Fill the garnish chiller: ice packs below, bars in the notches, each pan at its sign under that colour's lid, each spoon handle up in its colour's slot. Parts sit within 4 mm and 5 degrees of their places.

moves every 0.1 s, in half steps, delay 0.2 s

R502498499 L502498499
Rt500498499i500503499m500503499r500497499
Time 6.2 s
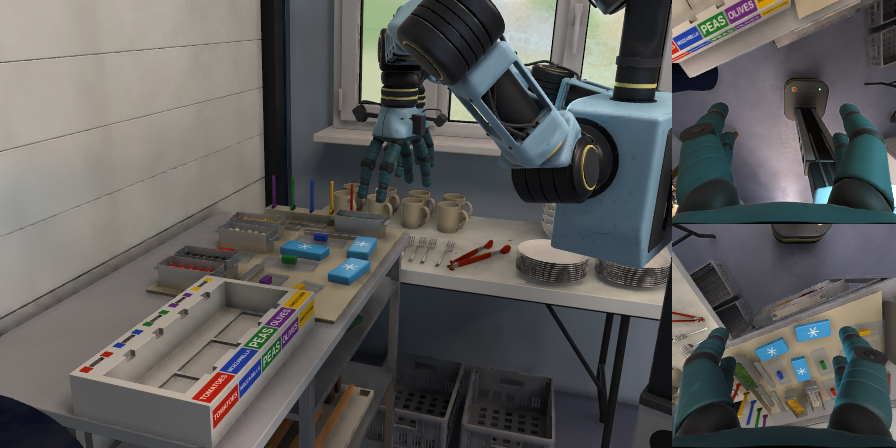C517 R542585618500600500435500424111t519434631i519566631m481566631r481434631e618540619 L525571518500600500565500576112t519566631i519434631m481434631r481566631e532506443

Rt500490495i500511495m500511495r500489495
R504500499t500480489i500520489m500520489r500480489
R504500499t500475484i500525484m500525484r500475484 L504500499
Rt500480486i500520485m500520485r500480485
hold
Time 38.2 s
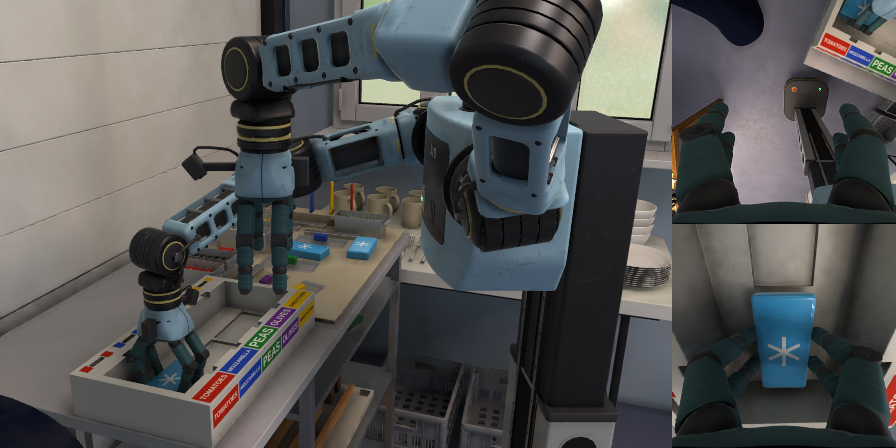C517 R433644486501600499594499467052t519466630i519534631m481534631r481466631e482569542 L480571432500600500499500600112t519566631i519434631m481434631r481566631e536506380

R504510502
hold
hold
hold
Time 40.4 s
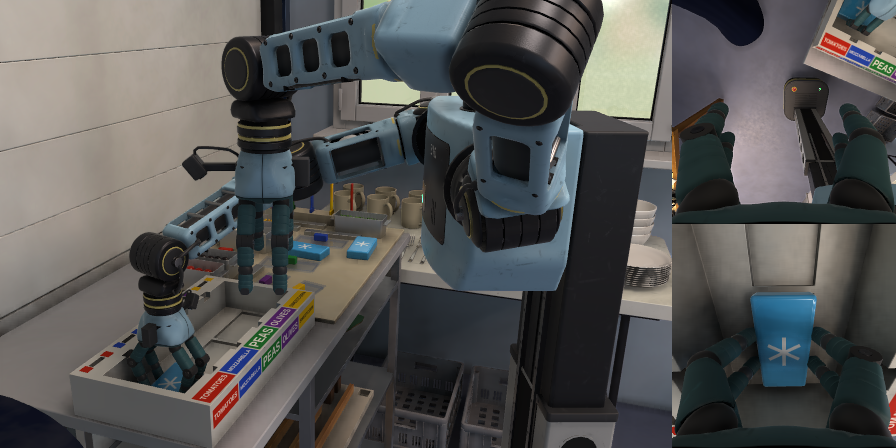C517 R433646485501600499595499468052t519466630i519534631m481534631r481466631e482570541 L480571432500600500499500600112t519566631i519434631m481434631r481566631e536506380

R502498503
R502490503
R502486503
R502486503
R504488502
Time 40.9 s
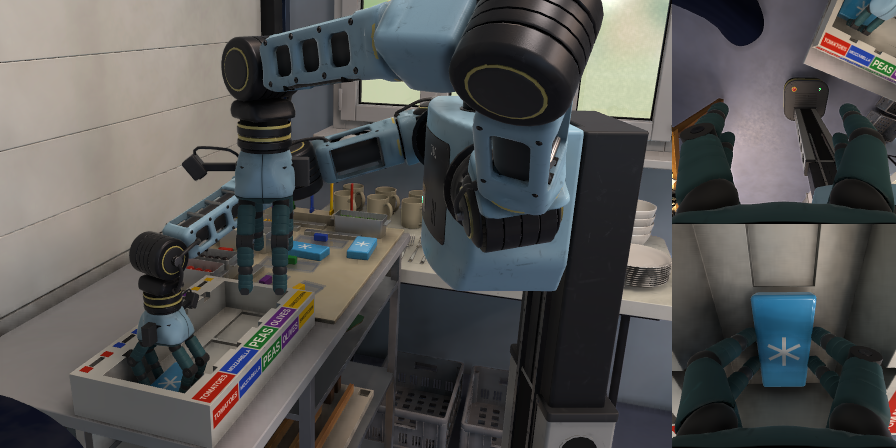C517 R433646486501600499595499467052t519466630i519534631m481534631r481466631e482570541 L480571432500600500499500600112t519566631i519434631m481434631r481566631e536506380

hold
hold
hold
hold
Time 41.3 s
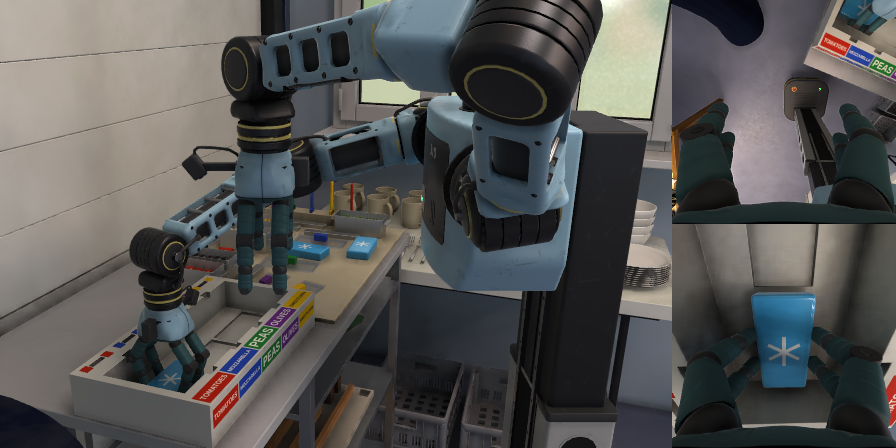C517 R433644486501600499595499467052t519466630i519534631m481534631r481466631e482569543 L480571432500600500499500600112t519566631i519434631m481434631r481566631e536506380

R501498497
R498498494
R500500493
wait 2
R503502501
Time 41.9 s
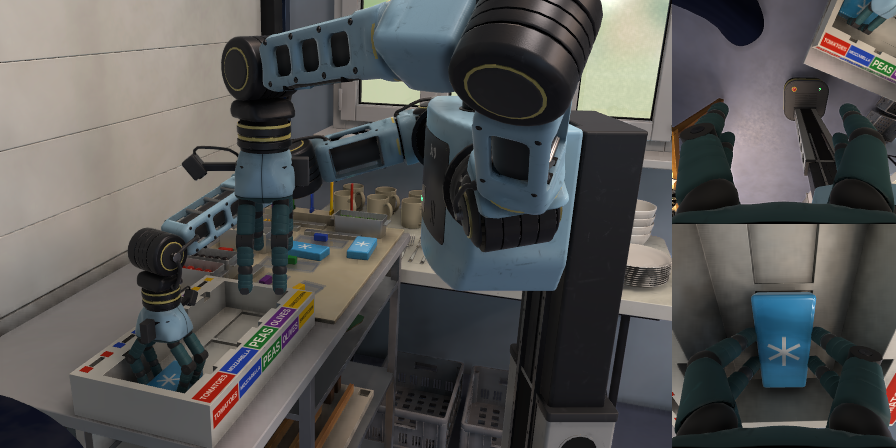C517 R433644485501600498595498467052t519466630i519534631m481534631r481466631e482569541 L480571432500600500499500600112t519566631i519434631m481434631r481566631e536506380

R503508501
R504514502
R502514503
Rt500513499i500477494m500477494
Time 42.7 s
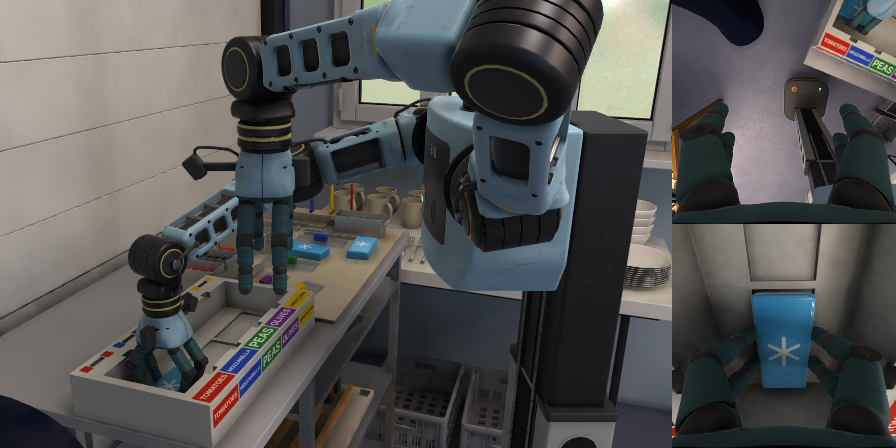C517 R433647484501600498595499467052t519466631i519534631m481534631r481466631e482571540 L480571432500600500499500600112t519566631i519434631m481434631r481566631e536506380

Rt500504499i500494499m500494499r500506499
R501498502t500499500i500501500m500501500r500499500
R501494502t500497500i500503500m500503500r500497500
R502472503t500497500r500497500
R505448508t500499500i500501500m500501500r500499500
R519424533t500498500i500502500m500502500r500498500
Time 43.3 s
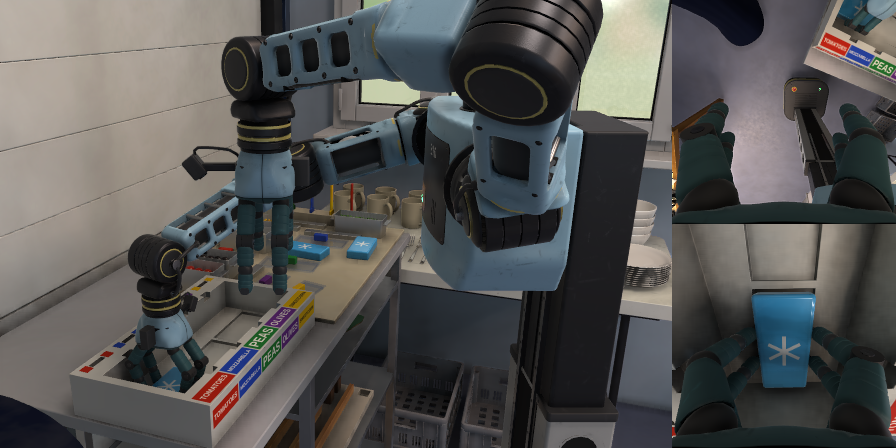C517 R433646484501600498595499467057t519463631i519537631m481537631r481463631e482570540 L480571432500600500499500600112t519566631i519434631m481434631r481566631e536506380

R534414564
R549422597500498500500
R562438620
R568456633
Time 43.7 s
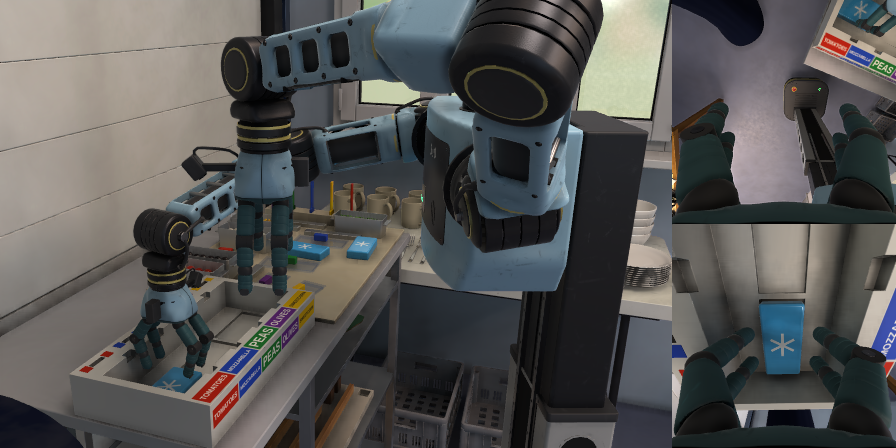C517 R435635489500600498595499467060t519462631i519538631m481538631r481462631e481566548 L480571432500600500499500600112t519566631i519434631m481434631r481566631e536506380

R573470637
R574480638501498497500e558478636
R575488640503498498500e570480629
R573492641e580478622
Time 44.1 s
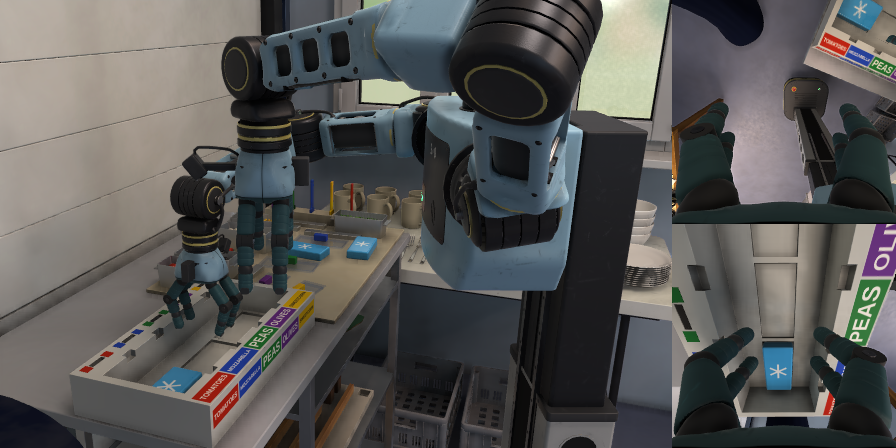C517 R445628510500600498595500468061t519461631i519539631m481539631r481462631e484560572 L480571432500600500499500600112t519566631i519434631m481434631r481566631e536506380

R574496643503498498500
R574498643
R575500640502498499500
R575502640
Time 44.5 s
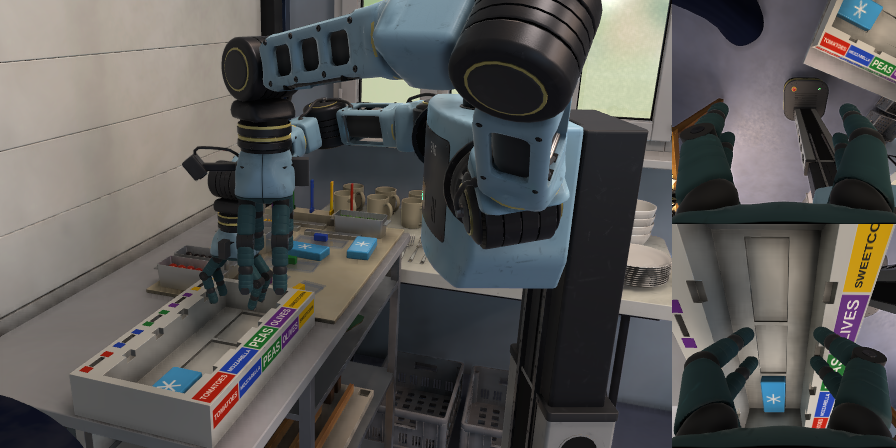C517 R456627532499600499595500469061t519461631i519539631m481539631r481462631e496557592 L480571432500600500499500600112t519566631i519434631m481434631r481566631e536506380

R575504640501498497500
R575506640501498497500
R575508640
R573508641502498499500
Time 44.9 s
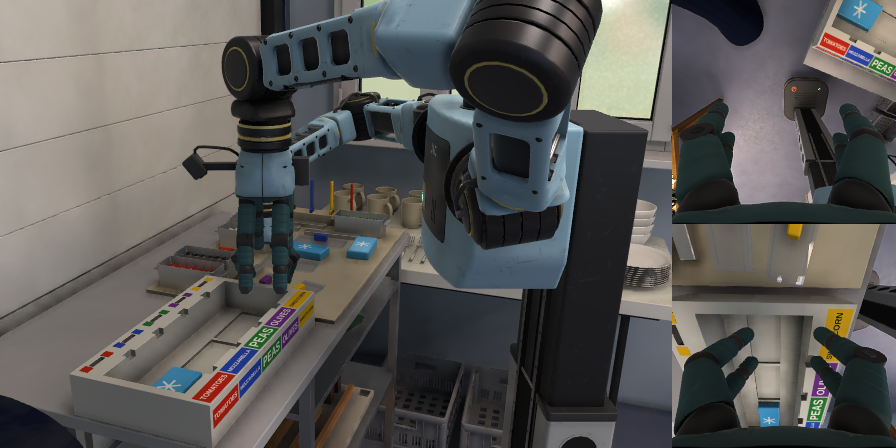C517 R467627554500600499595500470061t519461631i519539631m481539631r481462631e516556608 L480570432500600500499500600112t519566631i519434631m481434631r481566631e536506380

R572508639502498499500
R574508638502498499500
R574508638502498499500
R574508638e619486496
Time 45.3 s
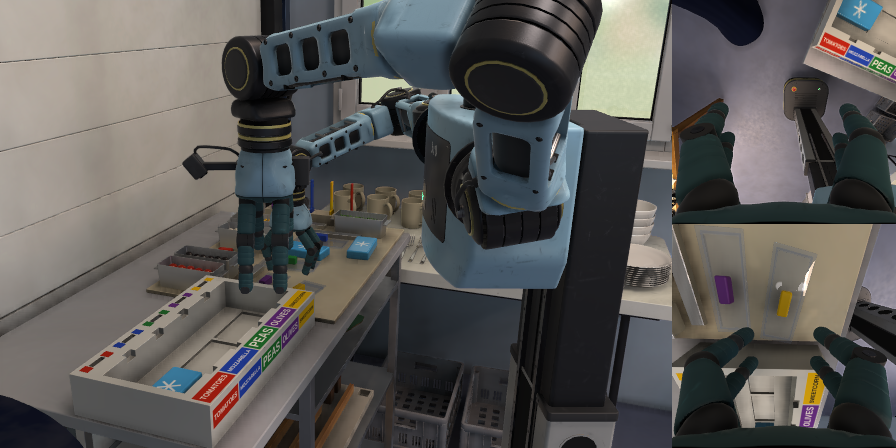C517 R478629576500600499596500471061t519461631i519539631m481539631r481462631e538554615 L480570432500600500499500600112t519566631i519434631m481434631r481566631e536506380

R574508638502498499500e608488489
R573508637502498499500e596490483
R573508637e583492481
R573508637502498499500
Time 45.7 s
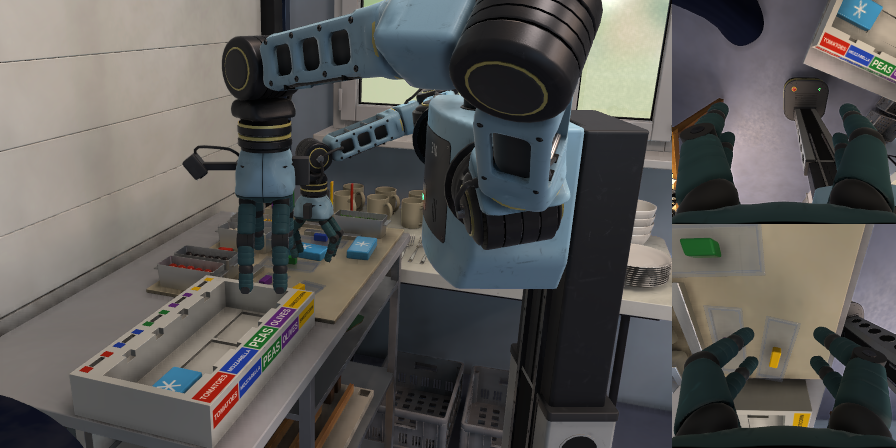C517 R490630598500600499596500472061t519461631i519539631m481539631r481462631e558551615 L480570432500600500499500600112t519566631i519434631m481434631r481566631e536506380

R573508637
R573508637503498501500
R573508637503498501500e535498487
R571510635e521502491
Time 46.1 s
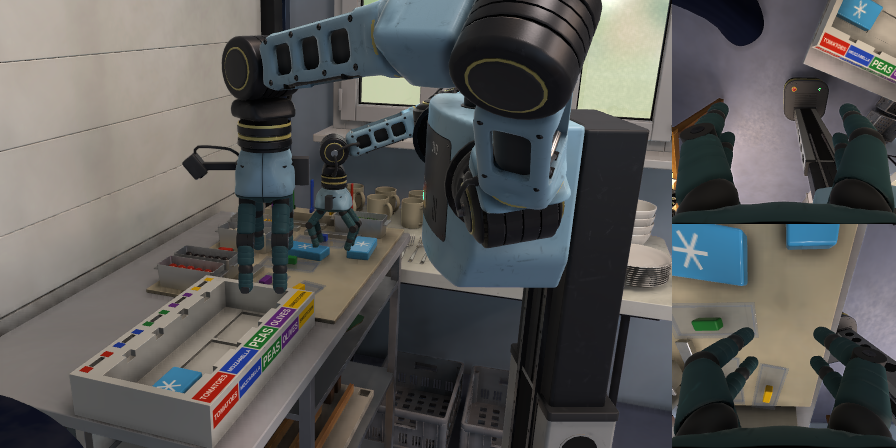C517 R501632620500600498596499473061t519461631i519539631m481539631r481462631e571550612 L480570432500600500499500600112t519566631i519434631m481434631r481566631e535506380

R569514632e508506497
R562520617502498499500e497508502
R553526599e492512505
R538530573
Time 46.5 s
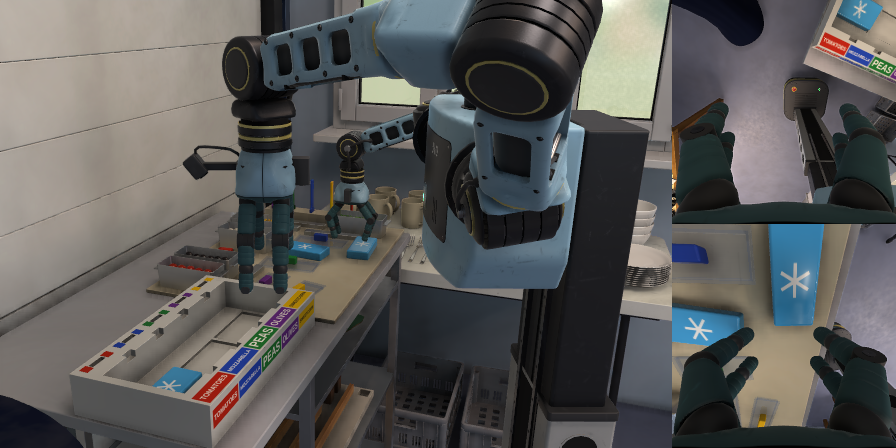C517 R511634641500600499597499474061t519461631i519539631m481539631r481462631e575550611 L481570432500600500499500600112t519566631i519434631m481434631r481566631e535506380

R526532550
R515522526
hold
hold
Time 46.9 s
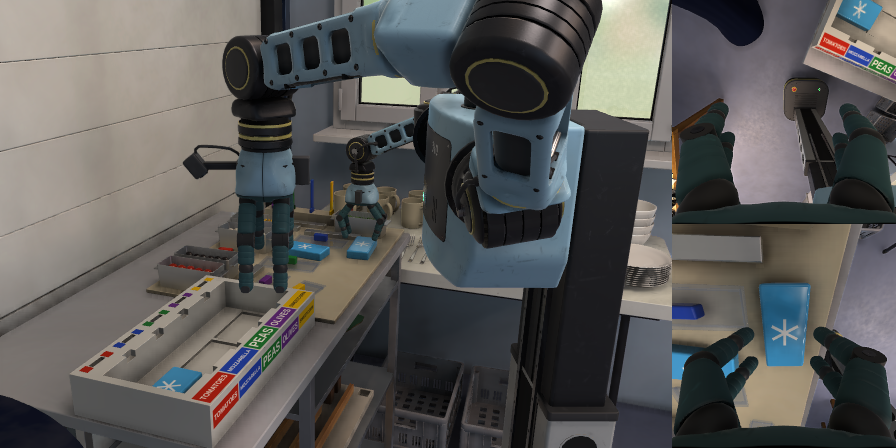C517 R518639653501600498597499475061t519461631i519539631m481539631r481462631e573551611 L480570432500600500499500600112t519566631i519434631m481434631r481566631e535506380

hold
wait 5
R501498494
R500498493
hold
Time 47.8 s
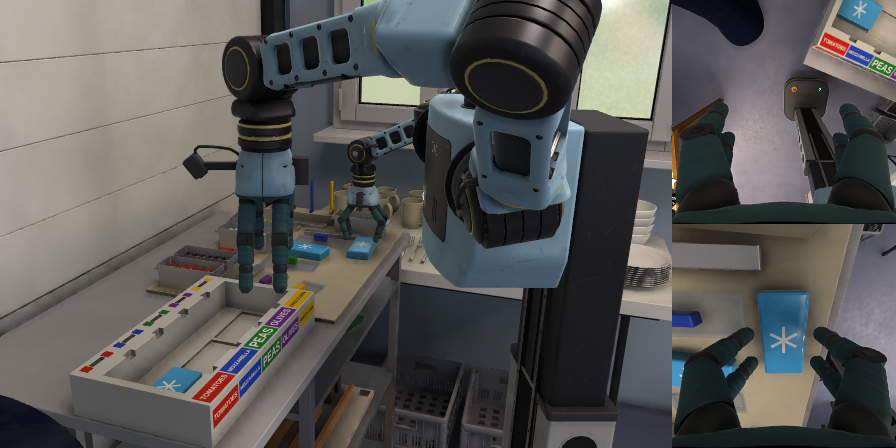C517 R518640654501600499597499475061t519461631i519539631m481539631r481462631e572552612 L480570432500600500499500600112t519566631i519434631m481434631r481566631e535506380

hold
hold
R502500499
R503504501
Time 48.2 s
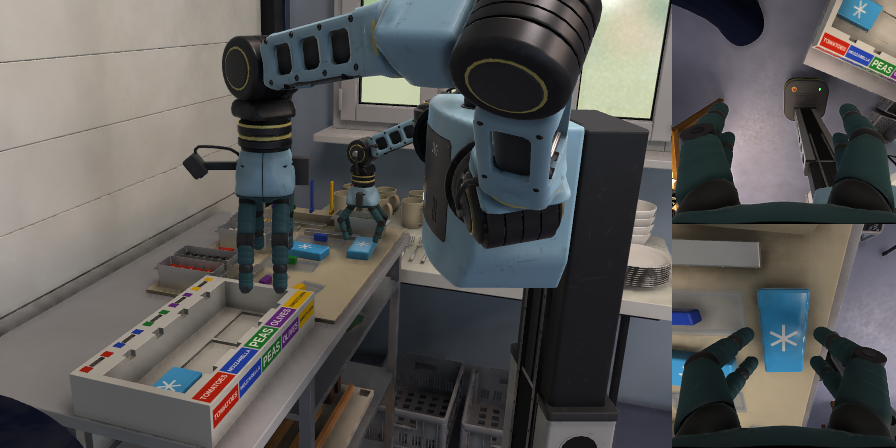C517 R518640653501600499597499475061t519461631i519539631m481539631r481462631e572552612 L480570432500600500499500600112t519566631i519434631m481434631r481566631e535506380

R503514501
R503524501
R502530499
R502532499
R501524497
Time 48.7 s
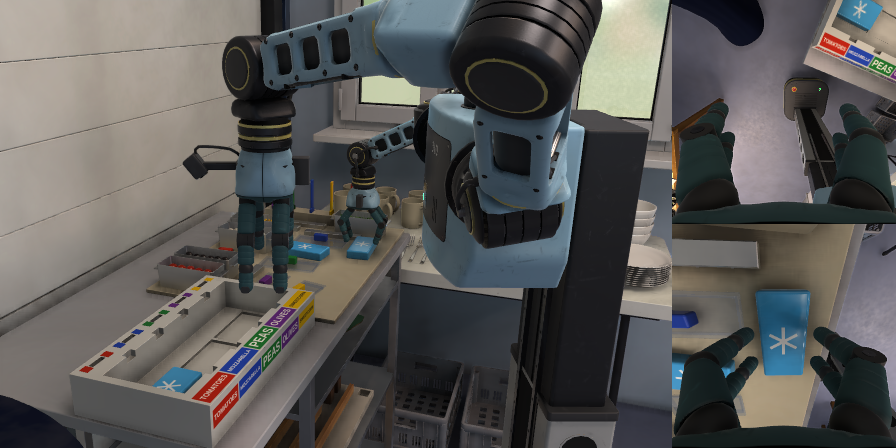C517 R518642654501600499597499475061t519461631i519539631m481539631r481462631e571552612 L480570432500600500499500600112t519566631i519434631m481434631r481566631e535506380

R501514497
hold
hold
hold
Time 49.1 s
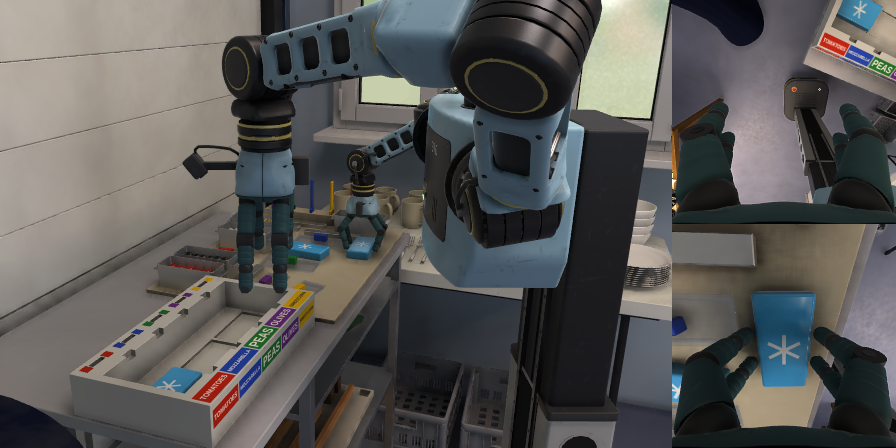C517 R518646654501600499597499475061t519461631i519539631m481539631r481462631e569553613 L480570432500600500499500600112t519566631i519434631m481434631r481566631e535506380

Rt500505500i500495500m500495500r500505500
hold
Rt500505500i500495500m500495500r500505500
Rt500505499i500491499m500492499r500508499
Rt500516496i500474494m500474494r500526494
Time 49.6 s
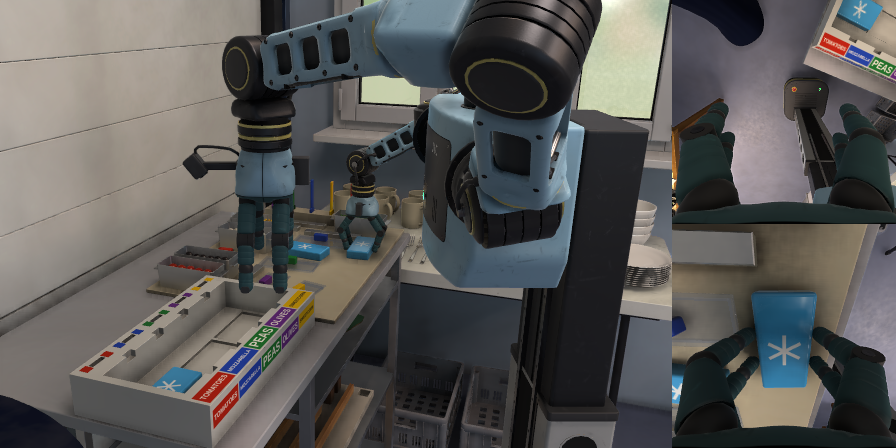C517 R518647654501600499597499475056t519464631i519536631m481536631r481464631e569553613 L480570432500600500499500600112t519566631i519434631m481434631r481566631e535506380

Rt500526493i500460486m500460486r500540486
Rm500462487r500538487
R502490499t500521495i500467490m500467490r500533490
R502484499t500518496i500471492m500471492r500528492
R503478498t500515497i500474494m500475494r500525494
R503476498t500514498i500477495m500477495r500523495
Rt500513498i500478495m500478495r500521495
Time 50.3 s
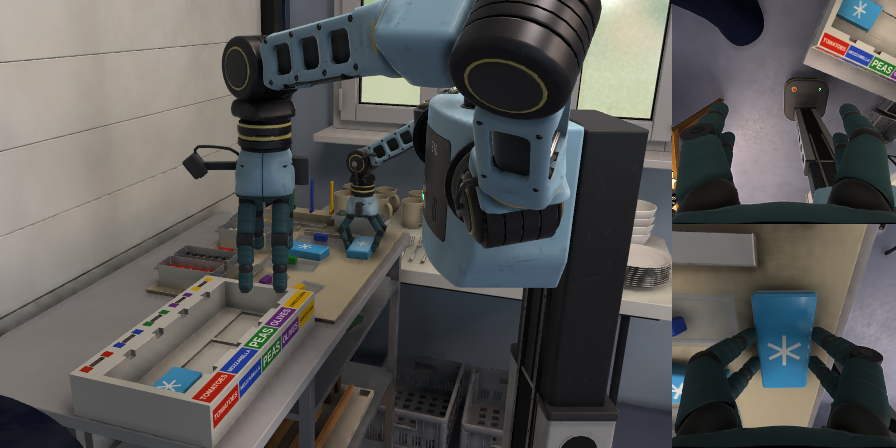C517 R518646654501600499597499475051t519466630i519534631m481534631r481466631e569553613 L480570432500600500499500600112t519566631i519434631m481434631r481566631e535506380

R502486499t500512498i500479496m500479496r500520496
Ri500480496m500480496
Rt500512498r500519496
Rm500481496
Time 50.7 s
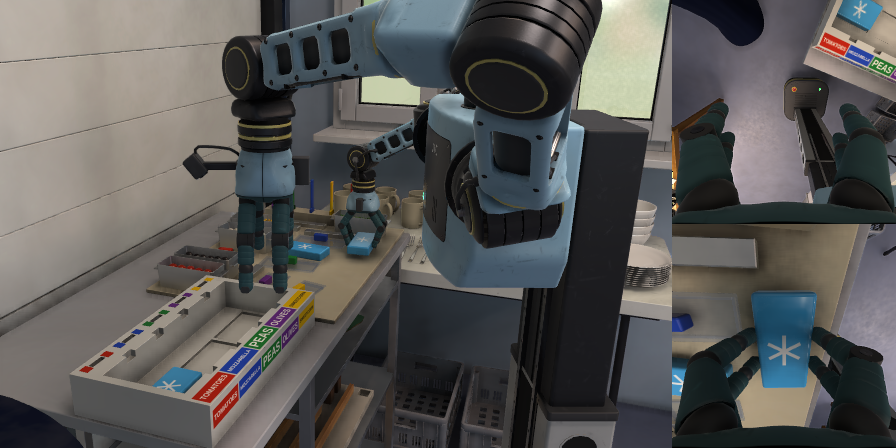C517 R518644654501600499597499475052t519466630i519535631m481534631r481466631e571552612 L480570432500600500499500600112t519566631i519434631m481434631r481566631e535506380

Rt500511498
R501494494
R495480484
R488462470e521496491
R471448440e524492489
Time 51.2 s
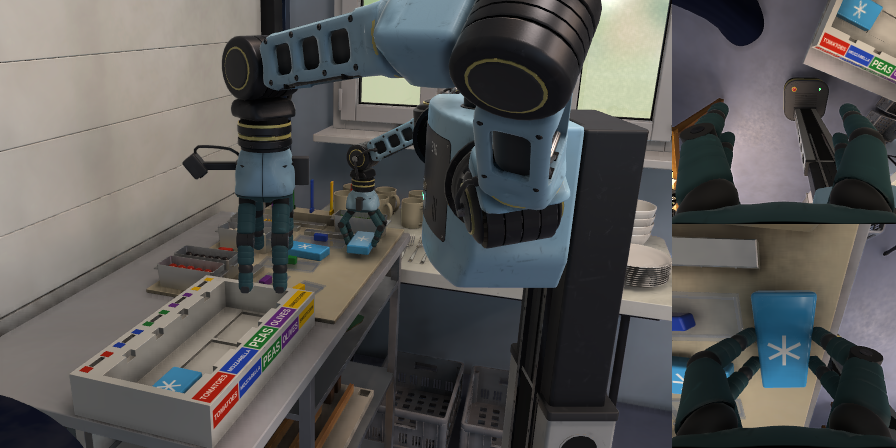C517 R518643654501600499597499475052t519466630i519535631m481535631r481466631e571552612 L480570432500600500499500600112t519566631i519434631m481434631r481566631e535506380

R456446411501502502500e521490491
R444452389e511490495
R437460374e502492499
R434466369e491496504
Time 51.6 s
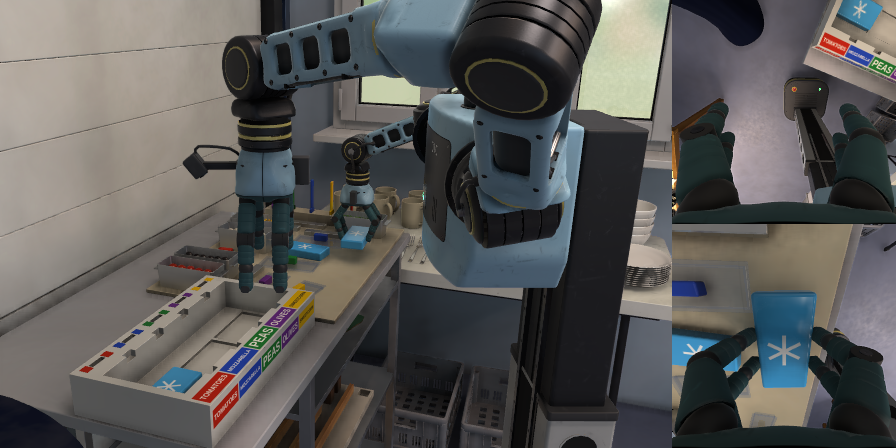C517 R513636644500600500597500474052t519466630i519535631m481535631r481466631e574551611 L480570432500600500499500600112t519566631i519434631m481434631r481566631e535506380

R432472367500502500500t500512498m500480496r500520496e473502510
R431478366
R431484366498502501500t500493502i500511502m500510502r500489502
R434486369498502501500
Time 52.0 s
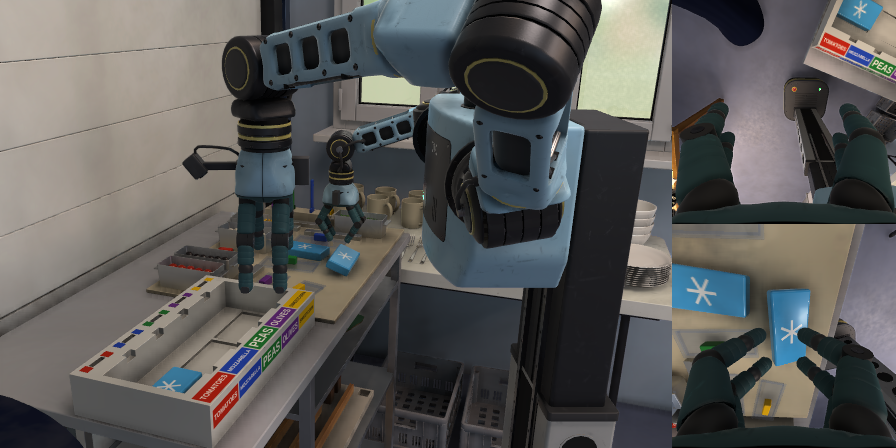C517 R502631624500600501596500473027t519476629i519519628m481519628r481481628e573550611 L480570432500600500499500600112t519566631i519434631m481434631r481566631e535506380

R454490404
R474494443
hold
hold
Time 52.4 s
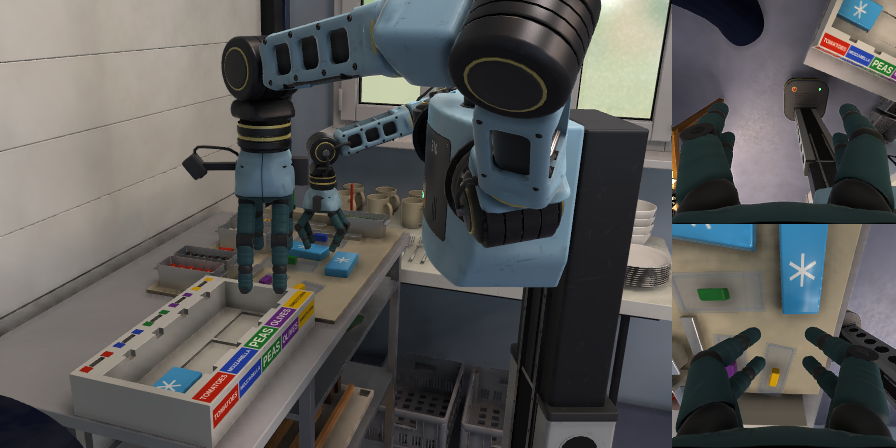C517 R492629606500600501596500472046t519468631i519531631m481530631r481469631e565550614 L480571432500600500499500600112t519566631i519434631m481434631r481566631e535505380

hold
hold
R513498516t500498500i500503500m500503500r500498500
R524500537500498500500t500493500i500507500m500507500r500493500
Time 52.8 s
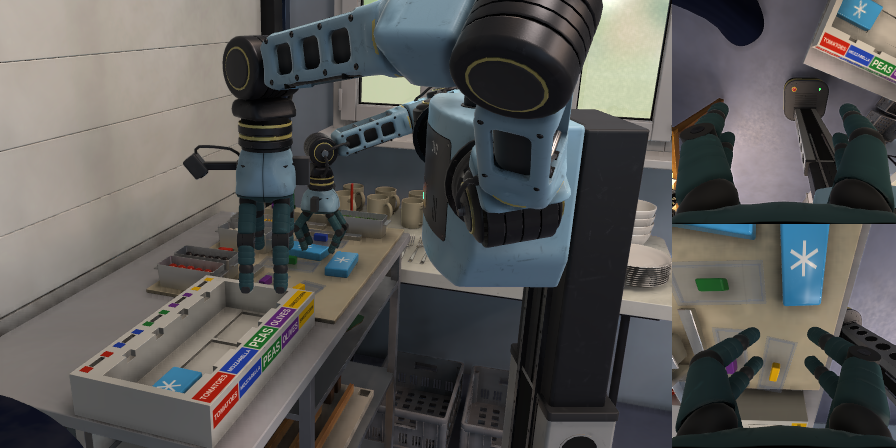C517 R492629604500600500596500472048t519467631i519532631m481532631r481467631e564550614 L481570432500600500499500600112t519566631i519434631m481434631r481566631e535505380

R543514565
R556530585500496500500
R558542589
R553546580e522500493
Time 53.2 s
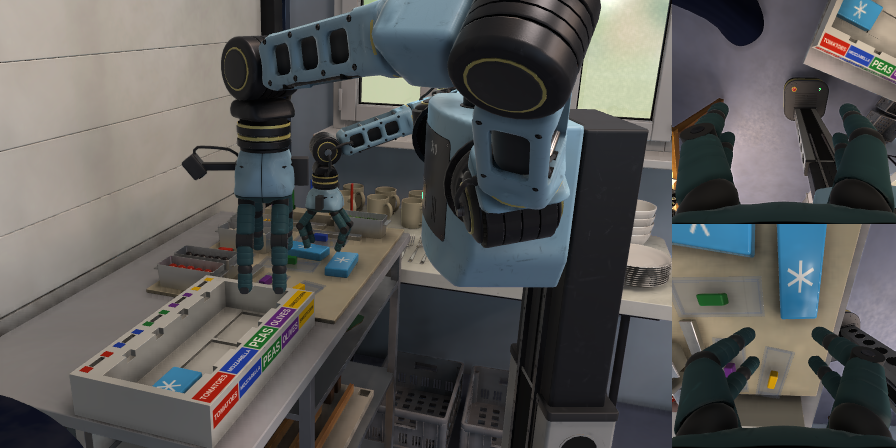C517 R495630611500600500596500473059t519462631i519538631m481537631r481462631e567549613 L480571432500600500499500600112t519566631i519434631m481434631r481566631e535505380

R539546560e514504496
R526540540501498502500
R516526521
hold
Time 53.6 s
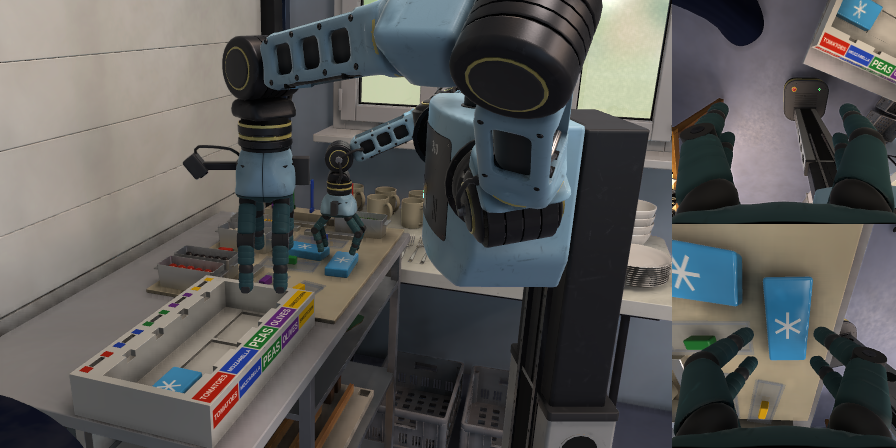C517 R503637623500600500597500474062t519461631i519539631m481539631r481461631e571549612 L480570432500600500499500600112t519566631i519434631m481434631r481566631e535505380

hold
hold
hold
hold
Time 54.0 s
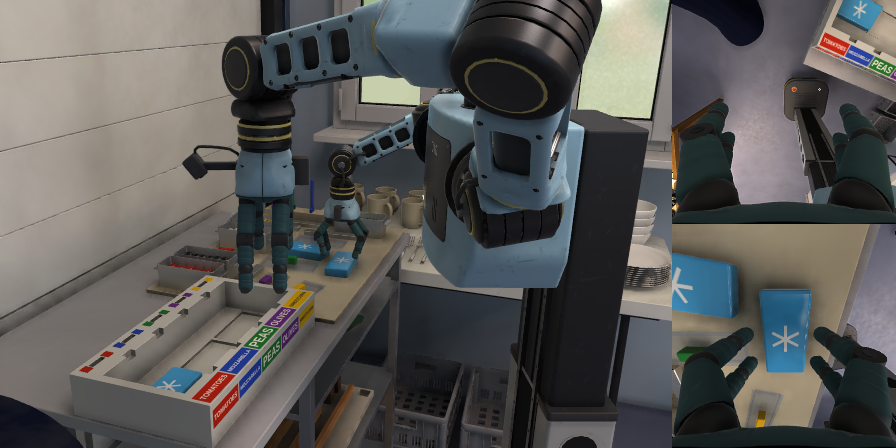C517 R504640625499600500597500475062t519461631i519539631m481539631r481461631e571549612 L480570432500600500499500600112t519566631i519434631m481434631r481566631e535506380

hold
R504500499
R504502499
hold
R504504499
R503512498
R502522499
R502530499
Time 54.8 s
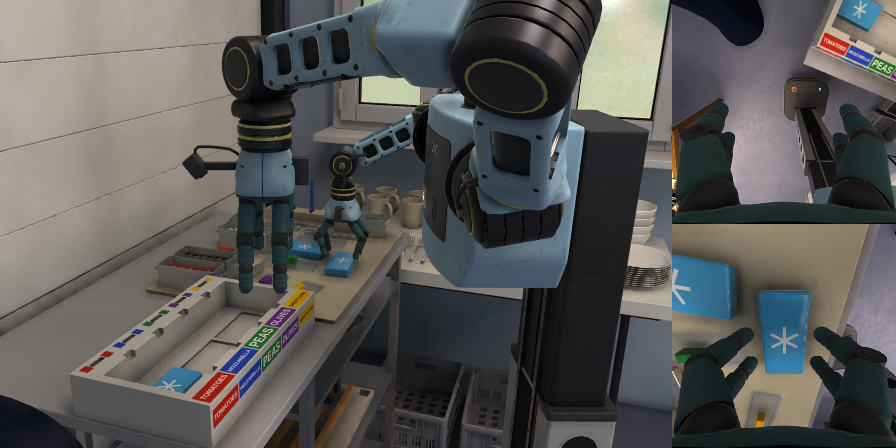C517 R504640625500600500597500475062t519461631i519539631m481539631r481461631e571549612 L480570432500600500499500600112t519566631i519434631m481434631r481566631e535506380

R502532499
R502524499
R502514499
hold
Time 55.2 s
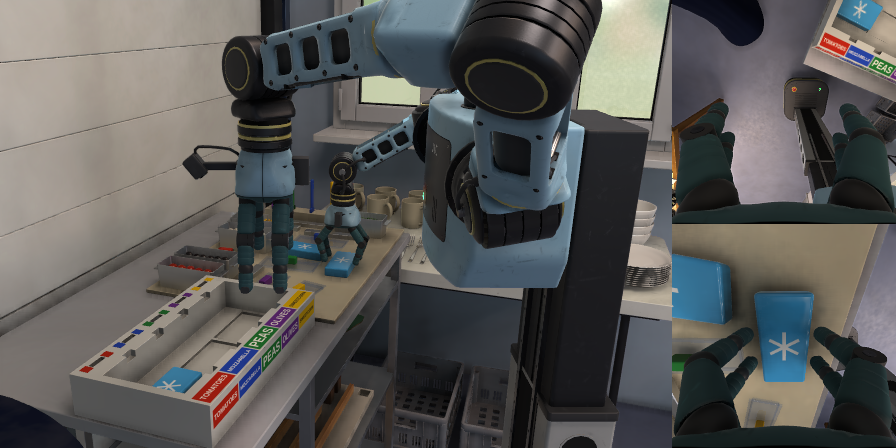C517 R504645625500600500597500475062t519461631i519539631m481539631r481461631e569550613 L480570432500600500499500600112t519566631i519434631m481434631r481566631e535506380

hold
hold
Rt500505500i500495500m500495500r500505500
hold
Rt500505500i500495500m500495500r500505500
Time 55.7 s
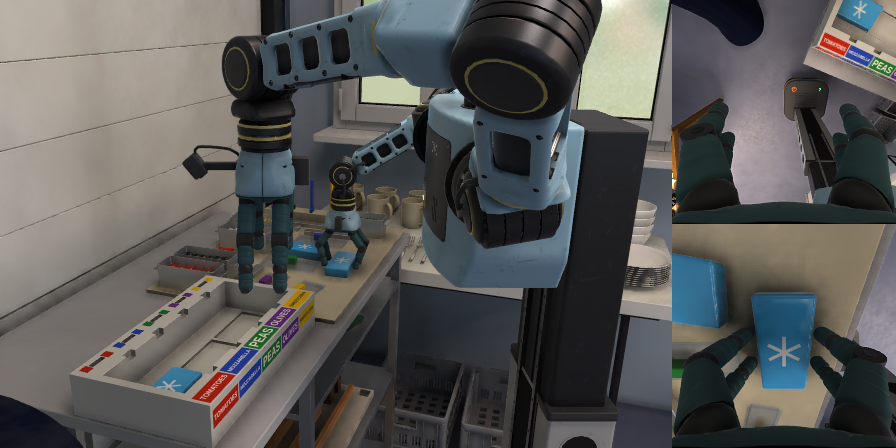C517 R504647625500600500597500475062t519461631i519539631m481539631r481461631e568550613 L480570432500600500499500600112t519566631i519434631m481434631r481566631e535506380

Rt500505499i500492499m500492499r500508499
Rt500517497i500473494m500473494r500527494
Rt500528492i500458485m500458485r500542485
hold
R502492499t500523494i500465488m500465488r500535488
R503484498t500519496i500470492m500470492r500530492
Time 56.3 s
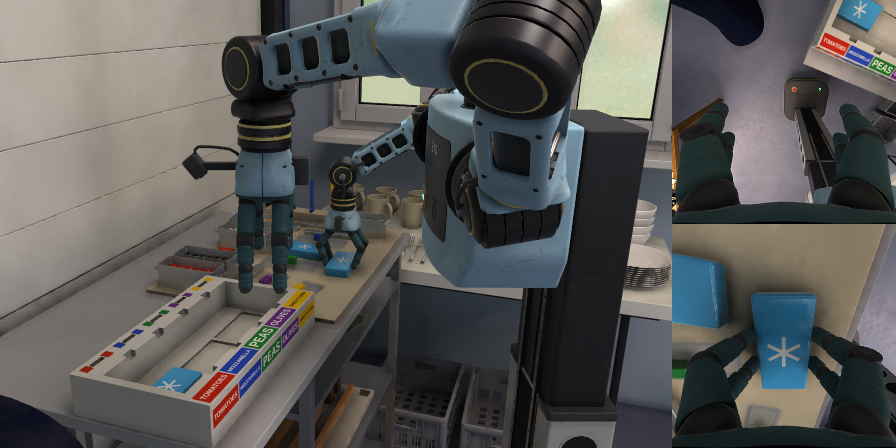C517 R504647625500600500597500475051t519466631i519534631m481534631r481466631e568550613 L480570432500600500499500600112t519566631i519434631m481434631r481566631e535506380

R503478498t500516497i500474494m500474494r500526494
R503476498t500514498i500477495m500477495r500523495
Rt500513498i500478495m500478495r500521496
R501486497t500512498i500479496m500479496r500520496
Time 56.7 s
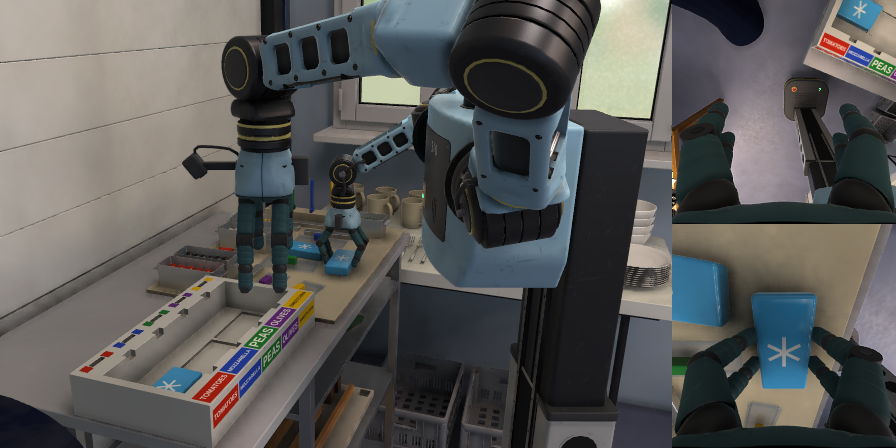C517 R505645625500600500597500475052t519466630i519534631m481534631r481466631e569549613 L480570432500600500499500600112t519566631i519434631m481434631r481566631e535506380

Rt500512498i500480496m500480496r500519496
hold
hold
hold
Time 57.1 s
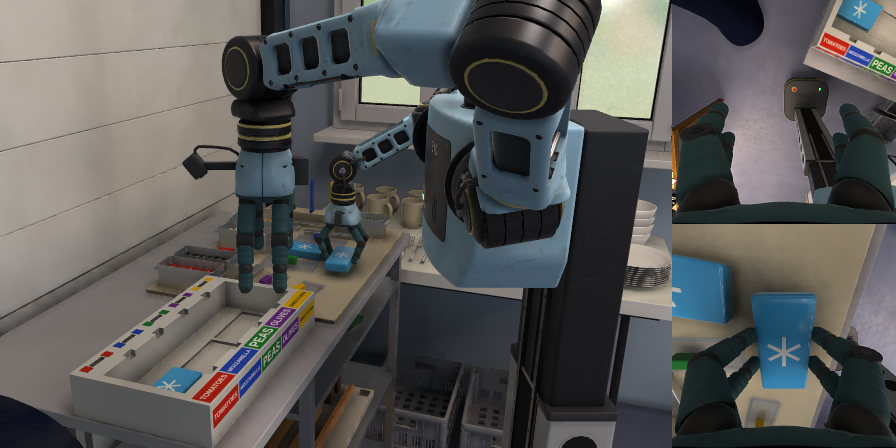C517 R504643625500600500597500475052t519466631i519534631m481534631r481466631e569549613 L480570432500600500499500600112t519566631i519434631m481434631r481566631e535506380

R500476493
R494454483
R480432458500502500500e514502496
R467424431
R453430406
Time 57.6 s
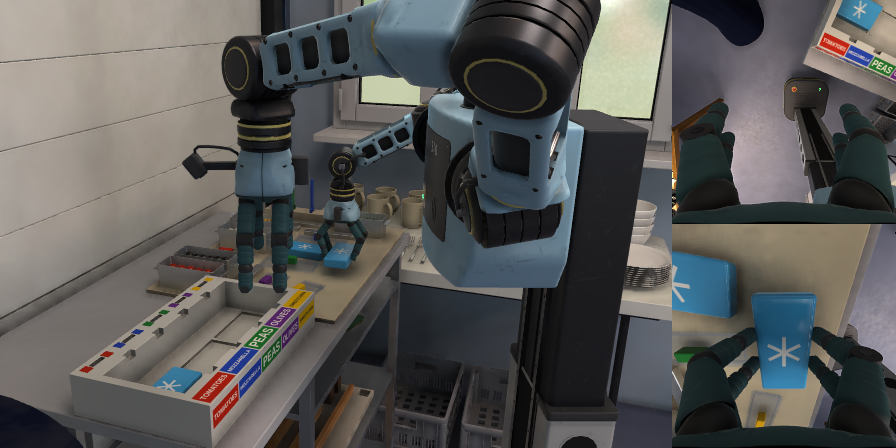C517 R504640624500600500597500475052t519466631i519534631m481534631r481466631e570549612 L480570432500600500499500600112t519566631i519434631m481434631r481566631e535506380

R442442390502502499500
R437456381
R433466376500502500500
R434476373500502500500
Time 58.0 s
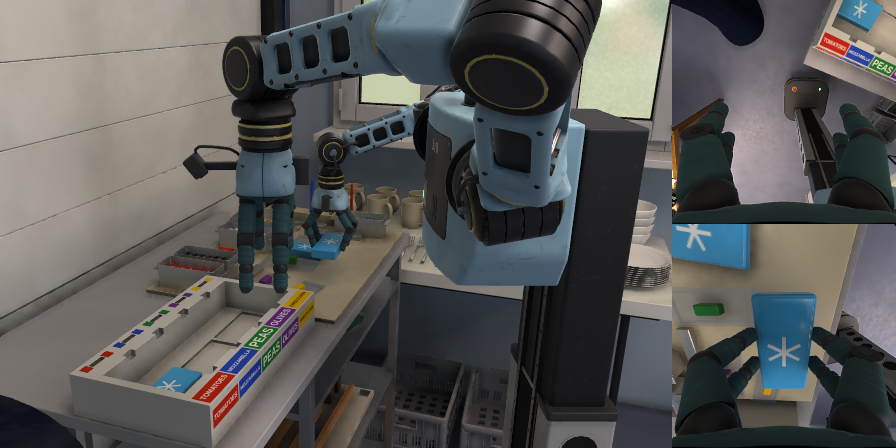C517 R496629610500600500597500474052t519466631i519534631m481534631r481466631e569549613 L481570432500600500499500600112t519566631i519434631m481434631r481566631e535505380

R433482372498504501500
R434486369
R434490369
R434492369498502501500
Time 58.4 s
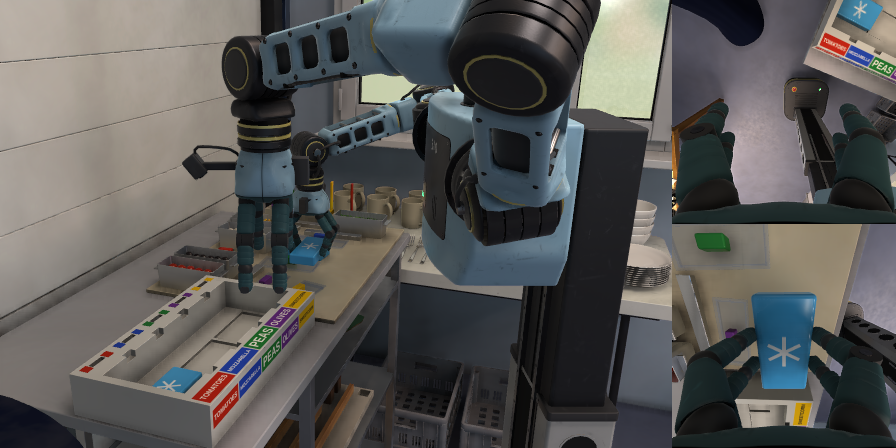C517 R485626590500600501596500472052t519466631i519534631m481534631r481466631e556550616 L480570432500600500499500600112t519566631i519434631m481434631r481566631e535505380

R433496372
R433498372498502501500
R433500372e364516457
R433502372498504501500e366512444
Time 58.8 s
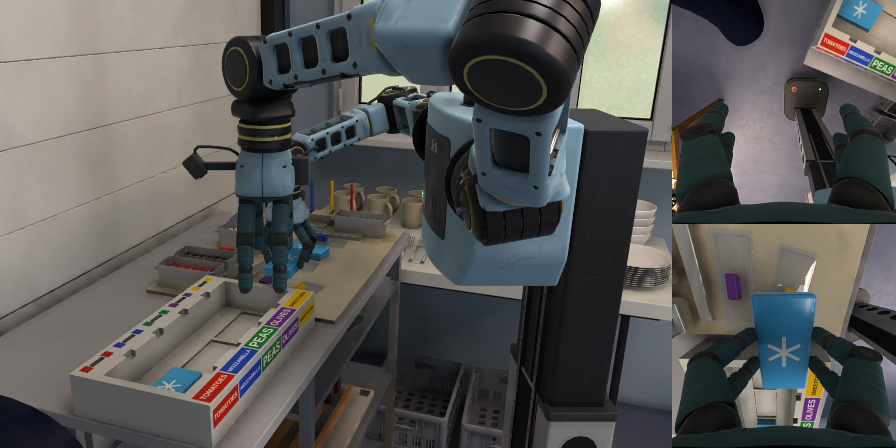C517 R474625570500600501596500471052t519466631i519534631m481534631r481466631e536553615 L480570432500600500499500600112t519566631i519434631m481434631r481566631e535505380

R433504372
R433508372
R435514371500502500500
R434520373
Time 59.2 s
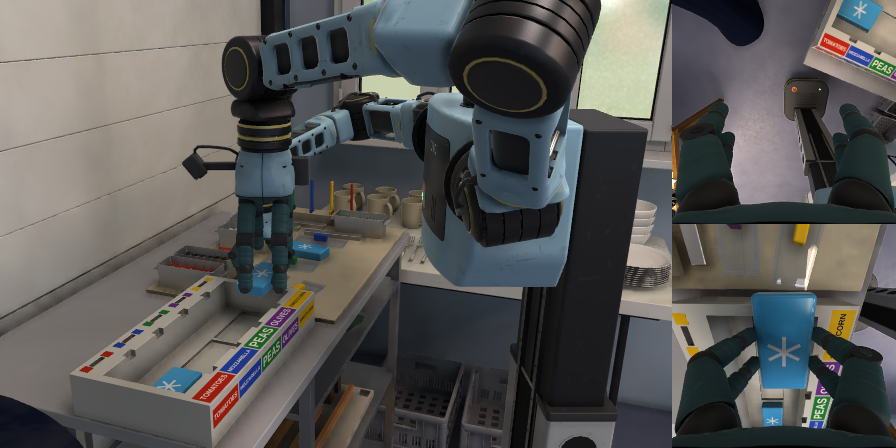C517 R463626550501600500595499470052t519466631i519534631m481534631r481466631e515556607 L480570432500600500499500600112t519566631i519434631m481434631r481566631e536505380

R435526375498502501500
R440538382499502503500
R443548391499502503500
R455560412
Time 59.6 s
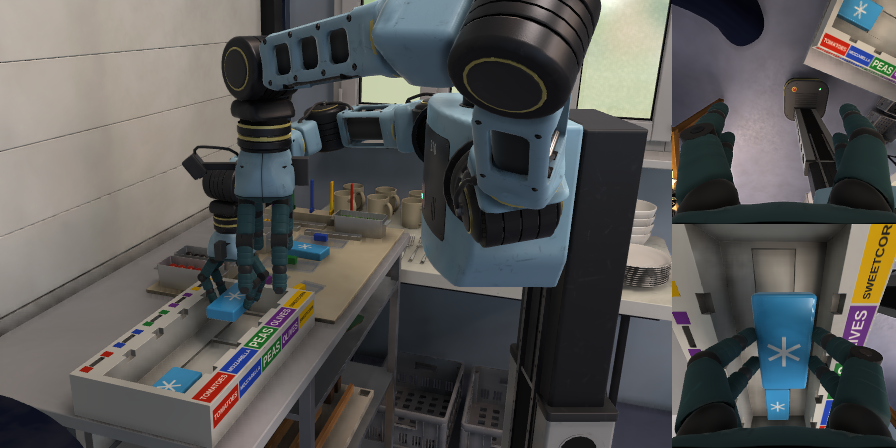C517 R452629530501600501595499469052t519466631i519534631m481534631r481466631e497559593 L480571432500600500499500600112t519566631i519434631m481434631r481566631e536505380

R466564434
R479562461
R490550480
R497534495
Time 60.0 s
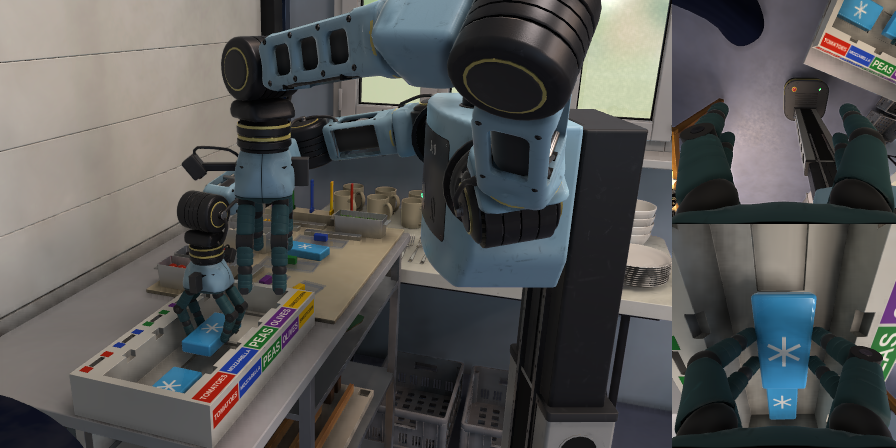C517 R445639516501600501595499468052t519466631i519534631m481534631r481466631e488564577 L480571432500600500499500600112t519566631i519434631m481434631r481566631e536505380

hold
hold
hold
hold
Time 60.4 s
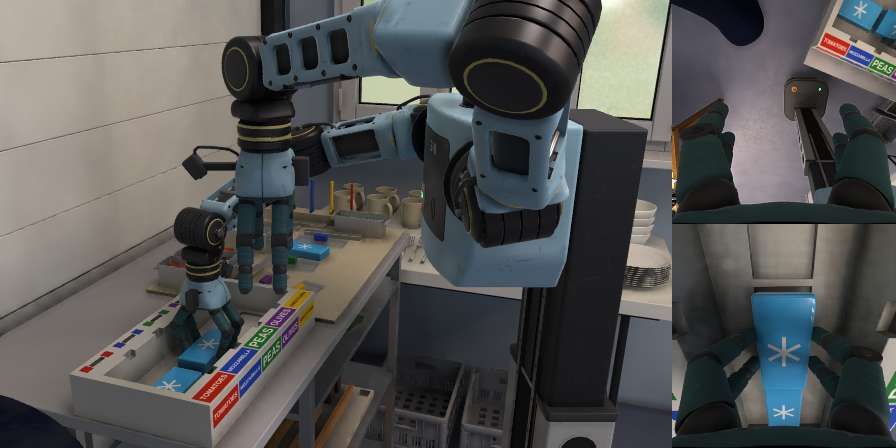C517 R444644514501600501595500468052t519466631i519534631m481534631r481466631e487568573 L480571432500600500499500600112t519566631i519434631m481434631r481566631e536505380

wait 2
Rt500511499
hold
R503498505
Rt500512498r500520496
hold
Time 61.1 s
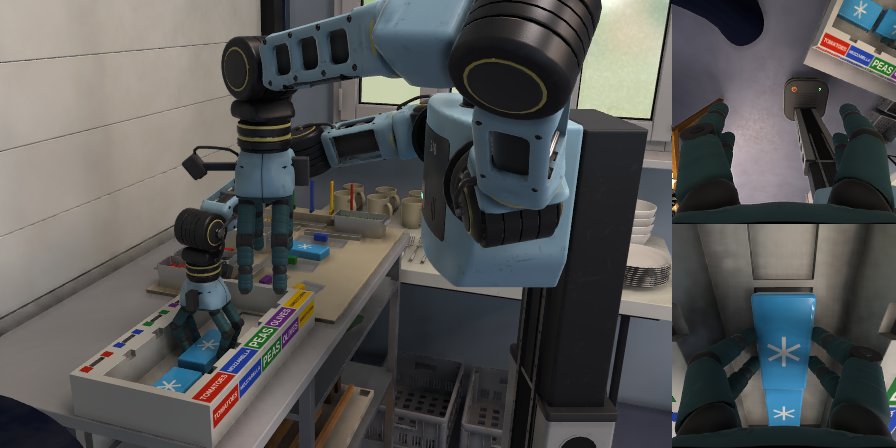C517 R443645514500600501595500468052t519466631i519534631m481534631r481466631e487568574 L480571432500600500499500600112t519566631i519434631m481434631r481566631e536505380

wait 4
R502498503
R502500503
R501508502e498498497
R503514501
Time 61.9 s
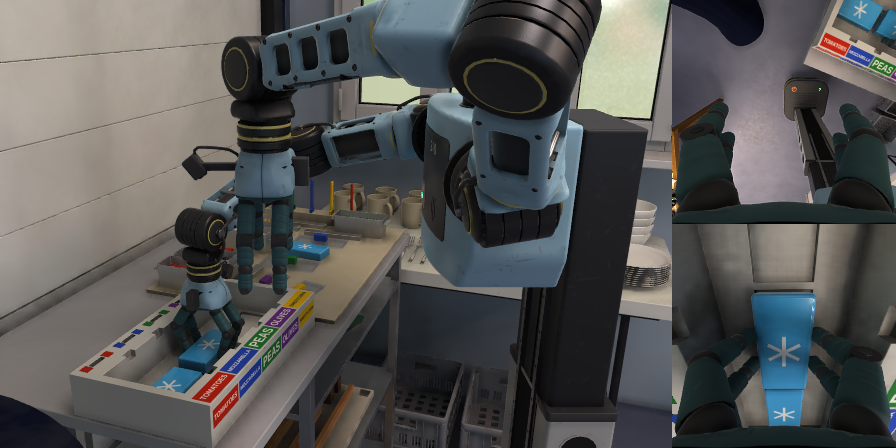C517 R444645515500600501595500468052t519466631i519534631m481534631r481466631e487568574 L480571432500600500499500600112t519566631i519434631m481434631r481566631e536505380

R503514501
R503508501
hold
hold
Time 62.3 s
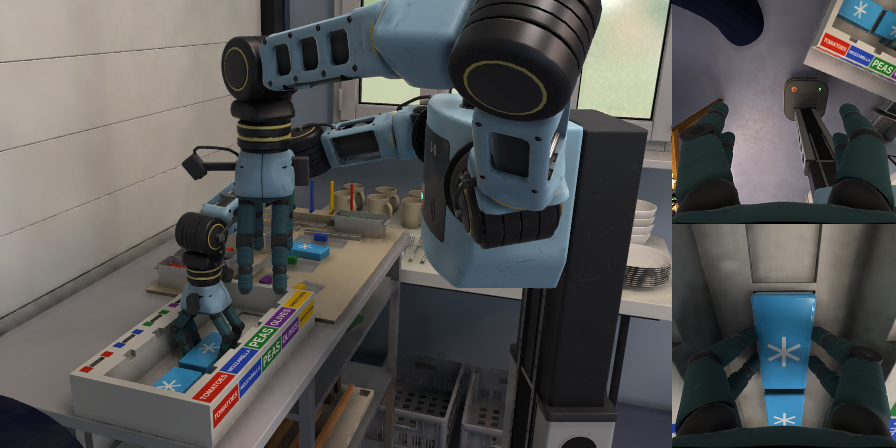C517 R444647515500600501595500468052t519466631i519534631m481534631r481466631e487568574 L480571432500600500499500600112t519566631i519434631m481434631r481566631e536506380

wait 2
Rt500506500i500490499m500490499r500510499
Rt500499500i500499500m500499500r500499500
Rt500498500i500502500m500502500r500498500
R503494501t500497500i500503500m500504500r500497500
R503474501i500503500m500503500r500498500
R504448507t500499500i500501500m500501500r500499500
